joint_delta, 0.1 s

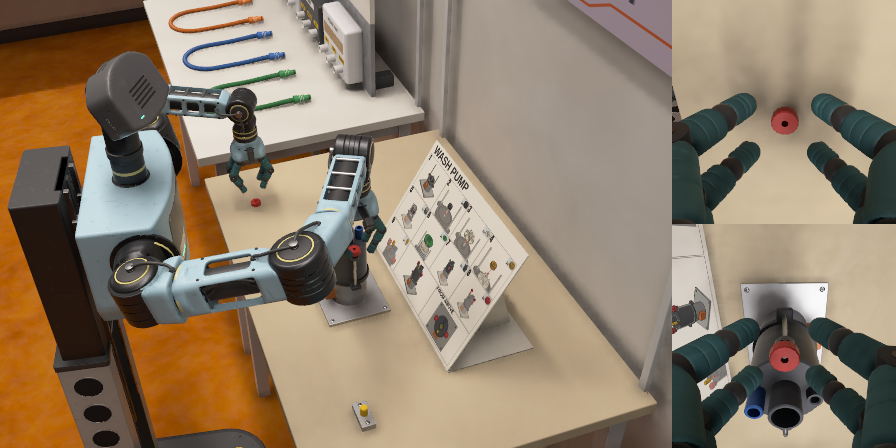R joints 103 18 -91 88 -78 93 61, 461 -16 205, 0 0 -100, -99 -17 0, 30, tips 19 -23 131, 19 23 131, -19 23 131, -19 -23 131. L joints 101 120 -110 132 -102 85 23, 262 447 62, 0 0 -100, 98 17 0, 34, tips 19 25 131, 19 -25 132, -19 -25 131, -19 25 131. Torso joints 704. Base. Camera 283 -1280 1277, 8 78 -62, 99 -14 -4

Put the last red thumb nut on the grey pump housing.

R501499500499501501499501t500501500i500500500m500500500r500500500 L486487469488479460506499t500500500i500500500m500500500r500500500 B500500500
